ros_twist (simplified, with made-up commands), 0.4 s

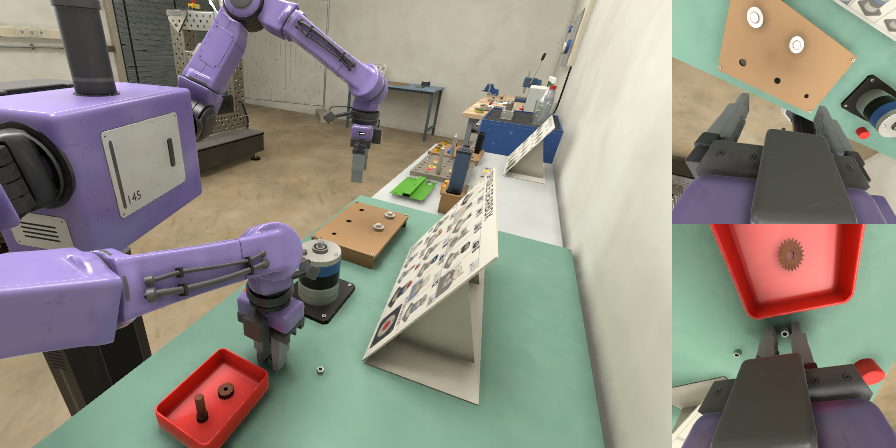R 415 -163 15, 0 0 -100, -95 32 0, 22. L 491 309 197, 0 0 -100, 0 -100 0, 94. Base. Camera 562 -557 488, -12 88 -46, 98 17 7

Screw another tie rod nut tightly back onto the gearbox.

right_twist: {linear: {x: -0.001, y: 0.000, z: 0.000}, angular: {x: 0.00, y: 0.00, z: 0.00}}
right_gripper: {position: 0.000}
left_twist: {linear: {x: 0.000, y: 0.000, z: 0.000}, angular: {x: 0.00, y: 0.00, z: 0.00}}
left_gripper: {position: 0.094}
cmd_vel: {linear: {x: 0.000, y: 0.000}, angular: {z: 0.000}}
